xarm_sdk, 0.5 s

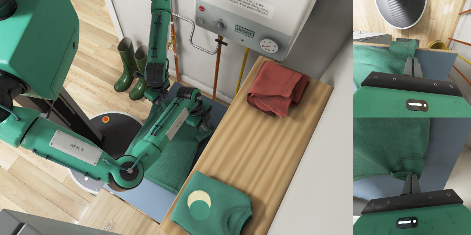R 626 -5 974, 37 -15 -92, 37 93 0, 3. L 400 82 966, -4 -7 -100, 43 90 -8, 3. Base. Camera 671 -475 2142, -14 38 -91, 98 21 -6
right.set_servo_cartesian([625.7, -5.3, 974.5, -179.9, 23.3, 158.1])
right.set_gripper_position(23)
left.set_servo_cartesian([399.6, 82.1, 966.4, -175.4, -0.6, 154.5])
left.set_gripper_position(23)
base.move(0.0, 0.0, 0.0)

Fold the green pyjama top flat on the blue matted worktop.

right.set_servo_cartesian([666.9, -24.5, 993.8, -179.7, 26.1, 155.5])
right.set_gripper_position(0)
left.set_servo_cartesian([406.9, 90.3, 991.6, -175.6, -0.7, 153.7])
left.set_gripper_position(19)
base.move(-0.1, 0.0, 0.0)
